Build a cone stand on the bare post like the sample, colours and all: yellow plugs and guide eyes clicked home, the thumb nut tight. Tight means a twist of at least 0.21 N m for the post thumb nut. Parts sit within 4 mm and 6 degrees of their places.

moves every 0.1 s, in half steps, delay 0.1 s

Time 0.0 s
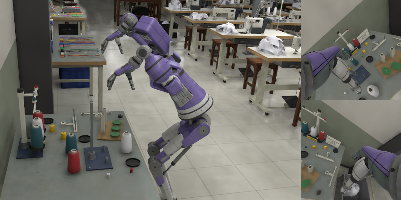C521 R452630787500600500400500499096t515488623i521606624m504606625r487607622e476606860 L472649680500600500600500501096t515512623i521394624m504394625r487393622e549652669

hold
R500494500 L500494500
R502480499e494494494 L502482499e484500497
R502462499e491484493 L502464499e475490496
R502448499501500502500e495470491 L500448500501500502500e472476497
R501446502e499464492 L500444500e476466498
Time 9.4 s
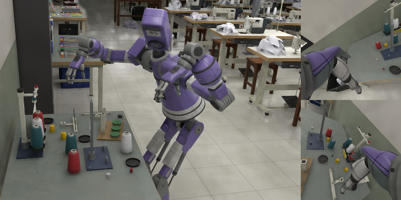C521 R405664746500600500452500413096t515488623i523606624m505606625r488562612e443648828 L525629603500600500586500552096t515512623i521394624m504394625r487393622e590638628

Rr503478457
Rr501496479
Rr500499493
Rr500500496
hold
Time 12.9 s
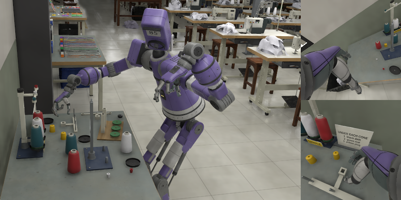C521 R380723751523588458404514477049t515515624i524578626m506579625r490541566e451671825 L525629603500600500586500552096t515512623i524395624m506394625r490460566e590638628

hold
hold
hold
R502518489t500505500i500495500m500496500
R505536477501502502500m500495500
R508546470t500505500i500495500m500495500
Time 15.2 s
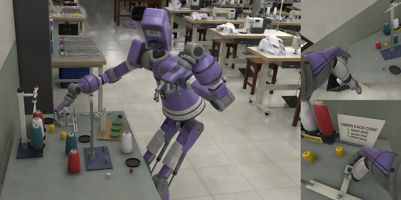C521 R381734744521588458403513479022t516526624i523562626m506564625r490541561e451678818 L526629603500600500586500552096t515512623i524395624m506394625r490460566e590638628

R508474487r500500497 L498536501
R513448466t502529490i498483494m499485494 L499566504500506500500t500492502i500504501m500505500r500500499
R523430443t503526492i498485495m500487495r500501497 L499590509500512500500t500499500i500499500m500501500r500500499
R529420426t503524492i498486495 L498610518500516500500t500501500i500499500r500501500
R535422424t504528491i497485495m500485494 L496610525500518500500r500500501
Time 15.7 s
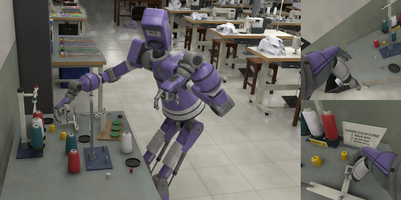C521 R385723735521588458403513479023t514525624i524562626m506564625r490541557e449678816 L525644604500600500588500547090t515505625i524400626m506400625r490460565e593653633

R539424423t504531488i497484494m499484493r499501499 L495610535500518500500
R543426422t505533488i497483494 L495606542500518500500e522576556
R545428421 L494604549501518502500
R548428420m498484493r500501500 L491604552500518500500
R549430422e469496436 L483600555502518499500
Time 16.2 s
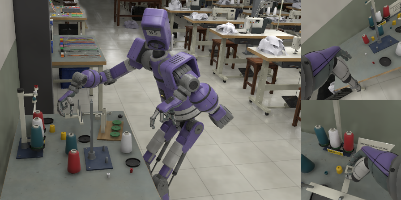C521 R395704716521588458403513479022t514525624i523562626m507564625r489543556e443679804 L524671614500600500595500533093t515508624i524399626m506399625r490460567e597672647

R553430420 L477598557502518499500
R552432425 L470596555501518502500
R556434423 L461596552501518502500
R555434426 L450588545500518500500
R555432426 L437584539500518500500
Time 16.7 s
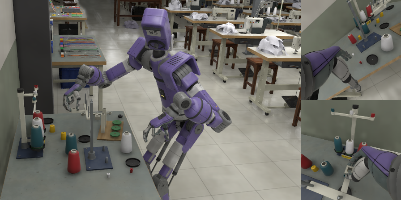C521 R410686694521588458403513479022t515525624i523562626m505563625r490543556e437677785 L515698629501600500599499515093t515508624i524399626m506399625r490460567e599682658

R555430426 L424578533501518502500
R553430427 L417574524501518502500e454524478
R553428427 L418572520500518500500e443528477
R551426427 L424570518498516501500
R550426430501498497500e489436415 L448556516499512503500
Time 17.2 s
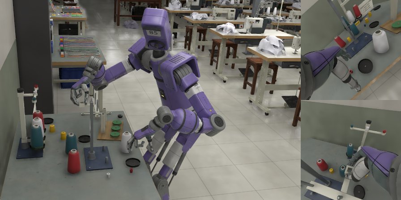C521 R423669677521588458403513479022t515525624i523562626m505563625r490543556e434669760 L497716635501600500600499501093t515507624i524399626m506399625r490460567e587687654

R549422428e481410426 L471542514501508502500
R546422431e480394441 L491520505
R542428437e488394453 L498506501
R532442451e495412466
R519462470e498438482
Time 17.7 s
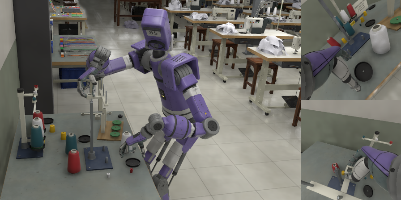C521 R435651660522589459403514478022t515525624i523562626m505563625r490543556e430645745 L491723638500600500600500496093t515507624i524399626m506399625r490460567e584690654

R508482487e498468494
R502490495498500501500
R500500500
hold
hold
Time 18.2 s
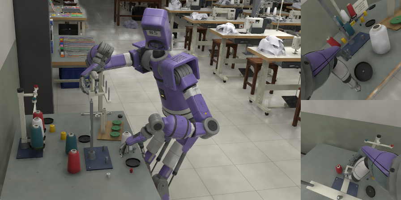C521 R436647657521588458403513478022t515525625i523562626m505563625r490543556e430641744 L491723638500600500600500496093t515507624i524399626m506399625r490460567e584690654

hold
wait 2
R500500487499502498500e501488496
R500502477e502478493
R502502474499502498500e502476493
R502502480e501482496
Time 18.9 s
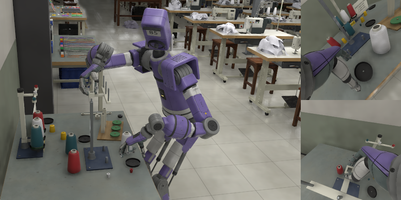C521 R436648653522588458403514479022t515525625i523562626m505563625r490543556e430637743 L491723638500600500600500496093t515507624i524399626m506399625r490460567e584690654

R500504487499502498500e499486498
R502504493e499490503
R501514497e498504507
R500524500e498512507
R498530501499500498500 L500502500
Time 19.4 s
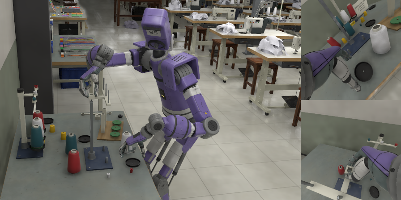C521 R437651651522588457403514480022t515525625i523562626m505563625r490543556e430637743 L491723638500600500600500496093t515507624i524399626m506399625r490460567e584690654

R500526500
R500530500
R500538500
R500562500
R500586500
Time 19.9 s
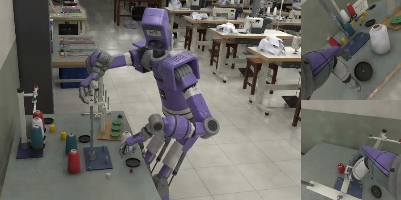C521 R437661651522587457403515480022t515525625i523562626m505563625r490543556e430643745 L491723638500600500600500496093t515507624i524399626m506399625r490460567e584690654

R500604500e502554518
R500604500e503552520
R501608502e507554519
R501608502e510556516
R500604500e513552514
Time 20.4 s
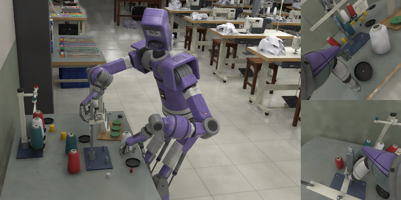C521 R437687651522587457403515480022t515525625i523562626m505563625r490543556e432657749 L491723638500600500600500496093t515507624i524399626m506399625r490460567e584690654

R500608500e517552513
R500602500t505534487m500486494e518548511
R501604502e518546509
R501600502e519544506
R500586500e520536504
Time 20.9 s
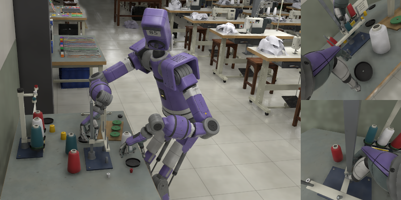C521 R437715651522587457403515480022t515525624i523562626m506563625r490543556e436669752 L491723638500600500600500496093t515507624i524399626m506399625r490460567e584690654

R500562500
R500536500
R500514500
hold
hold
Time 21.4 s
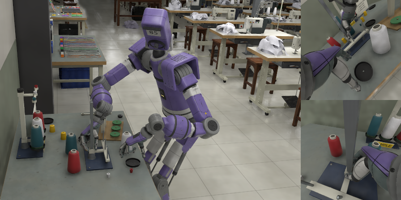C521 R437724651522587457403515480022t515525624i523562626m506563625r490543556e439673752 L491723638500600500600500496093t515507624i524399626m506399625r490460567e584690654

Rt503526492i499487496m500489496 L501520510t500497500i500502500m500503500
R500500500500500500500t501509498i500496499m500496499 L502540518498502501500t500495500i500505500m500505500
Rt500499500i500501500m500501500 L502552525
Rt500499500i499501500 L502550523t500496500i500504500m500505500
Rt500499500i499502500m500502500 L502540518t500496500i500504500m500505500
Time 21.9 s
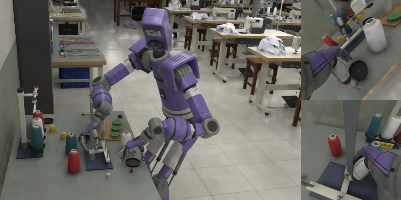C521 R437724651522587457403514480026t515523625i524563626m506565626r490543556e439673752 L492732642500600500600500495083t515502624i524405626m506404625r490460567e586692659

Rt500499500i499502500m500502500 L500528513t500495500i500504500m500505500
Rt500496500i500507500m500506500r500499502 Lt500496500i500504500m501505500
Rt500492499i500512499m500510499r500499505 Lt500496500i500504500m501505500
Rt500494500m500509500r500499505 Lt500496500i500504500m500505500
Rt500498500i501507500r500499505 Lt500501500i500504500m499500500
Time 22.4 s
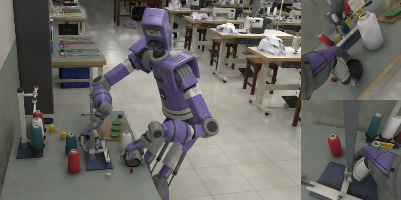C521 R437724651522587457403515480043t515516624i523574625m506574625r490542560e439673752 L491736643500600499600500495072t515498624i524410626m506410625r490460567e586693661

Ri501502500r500499505 Lt500495500i500501500m500502500r500500499
Rr500499504 Lt500489500i499503500m500504499r500500497
Rt500501500r500499503 L500502500t500483500i499505500m500507499
Lr500500497
Lt501484500i500508500m500509500r500500497
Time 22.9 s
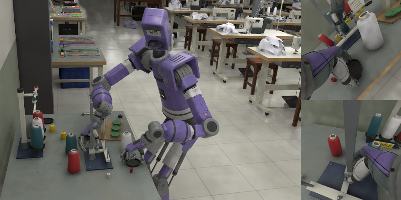C521 R437724651522587457403515480044t515517625i524576625m506576625r490540565e439673752 L492736643500600499600500495070t515495624i524411625m506411625r490460563e586693661

Lr500500497
Lr500500497
Lr500500497
R499498503t500498500i500503500m500503500 L500500500
R498494511t500492500i500508500m500508500 L498490501r500499497
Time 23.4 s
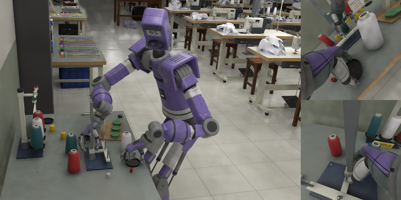C521 R437724651522587457403515480045t515517625i524577625m506577626r490540566e439673752 L492736643500600499600500495069t515495624i524411625m506411625r490460559e586693661

R495486523t500487500i500513500m500513500 L494476500500498500500
R494474532503494501500t500485500i500514500m500514500 L480450498500490500500
R496462537506486504500 L470428498500482500500r500499499
R497448541511476507500e464458538 L459412497500476500500
R503438546513468508500e463448538 L457406498500472500500
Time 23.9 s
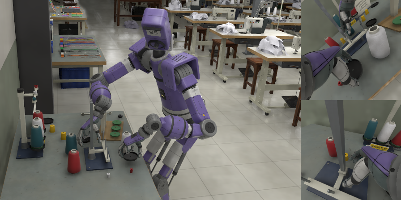C521 R436716660523590462405513472077t515501625i524593625m506593626r490540566e433669760 L486722643500600500600500506069t515495624i524411625m506411625r490458556e580694657

R505432551513464508500e464444542 L457400492500470500500r500499499
R511436556511464509500 L457404485500470500500
R515446562512462511500 L450422471500472500500
R521460567512462511500 L443448458500474500500
R527484571513464512500 L437482446500474500500
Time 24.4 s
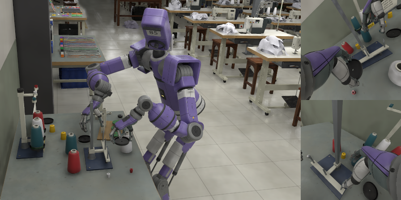C521 R439701677523595481419508442078t515500625i524593625m506593626r490540566e426657772 L472700636500600500594500534069t515495624i524411625m506411625r490457555e559694648

R534504573511464513500 L434508443500474500500
R537526570508464512500e498492556 L447520457500480500500
R539536569509464514500 L464518470498486501500
R537544565507464514500 L483510487
R537546563507466514500 L494504496
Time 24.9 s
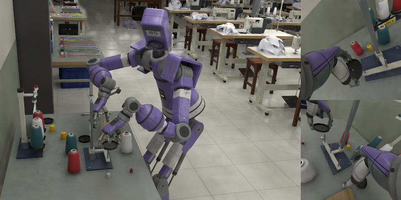C521 R447708693515599493438504422078t515500625i524593625m506593626r490540566e426656786 L462704628500600500589500546069t515495624i524411625m506411625r490457555e547694647

R536546566507466514500
R536542568505466515500
R534536569503466514500
R531532565503468514500e516496558
R524524551501476510500e513492542
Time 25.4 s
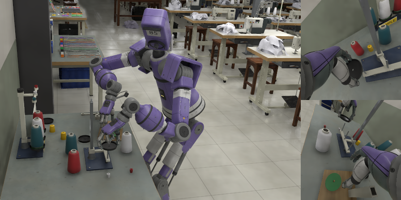C521 R456718711503600499463501407078t515500625i524593625m506593626r490540566e430657801 L462704628500600499589500546069t515495624i524411625m506411625r490457555e547694647

R517516532500484506500
R510508516
hold
hold
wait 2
L496502512i498508500m501509499
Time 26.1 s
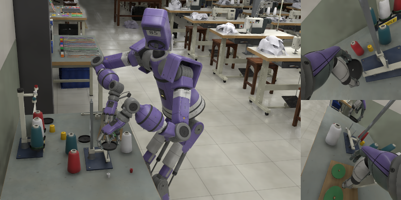C521 R458720715500600500470500405078t515500625i524593625m506593626r490540566e431657805 L462704628500600499589500546069t515495624i524411625m506411625r490457555e547694647

L493504522501500497500
L491506522501500496500
L492508520499500496500
L494510515499500496500
L496512508
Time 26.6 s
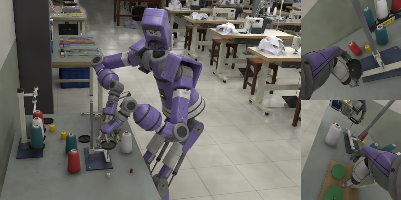C521 R458720715500600500469500405078t515500625i524593625m506593626r490540566e431657805 L460705632502600499589498546069t515496624i523411625m507411625r490457555e545695648

L497514503
L500518500
L500528500
L500540500
L500558500
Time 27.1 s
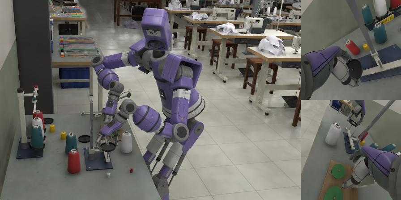C521 R458720715500600500470500405078t515500625i524593625m506593626r490540566e431657805 L460712633503600499589498546069t515496624i523411625m507411625r490457555e547696650

L500568500
L500558500
L500538500
L500518500
hold
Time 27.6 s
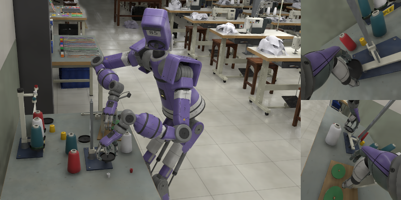C521 R458720715500600500469500405078t515500625i524593625m506593626r490540566e431657805 L460723633503600499589498546069t515496624i523411625m507411625r490457555e550699654

hold
R507524495503500501500t500502500i500497500m500498500 Lt500488500i500506500m500506499
R516544492t500504500i500495500m500495500 Lt500496500i500502500m500502500
R523554492i500495500 Lt500501500i500499500m500499500
R521552493t500504500i500495500m500495500 Lt500501500m500499500
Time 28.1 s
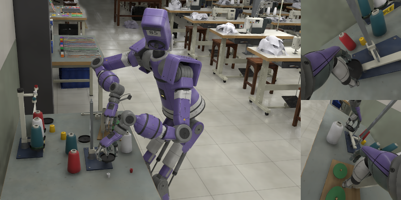C521 R460726714500600501470501405072t515502625i524589625m506590626r490540566e432662802 L460724633503600499589498546070t515496624i524411625m507411625r490457555e550699654

R515540495t500504500i500495500m500495500 Lt500502500i499498500m500498500
R511528496t500504500i500495500m500495500 Lt500502500i500498500m500498500
Rt500504500i500495500m500495500 Lt500505500i500494500m500494500r500501502
R502506499t500504500i500495500m500495500 Lt500506500i500493500m500493500r500501505
Rt500504500i500495500m500495500 Li500494500m500494500r500502507
